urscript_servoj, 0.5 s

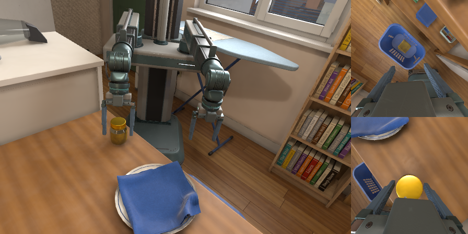R joints -4 82 82 0 -69 0, 699 -122 40, 36 3 -93, 7 -100 -1, 80. L joints 2 94 124 0 -90 0, 668 189 24, 0 0 -100, 3 -100 0, 80. Torso joints 514. Camera 1319 -5 545, -82 10 -56, 3 99 13
servoj([-0.0724, 0.082, 0.082, 0.0031, -1.2003, 0.0054]) # right
rq_move(0) # right
servoj([0.0300, 0.094, 0.124, -0.0010, -1.5708, 0.0009]) # left
rq_move(0) # left
set_torso([0.514])

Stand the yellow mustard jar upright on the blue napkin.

servoj([-0.0732, 0.082, 0.082, 0.0028, -1.2009, 0.0064]) # right
rq_move(128) # right
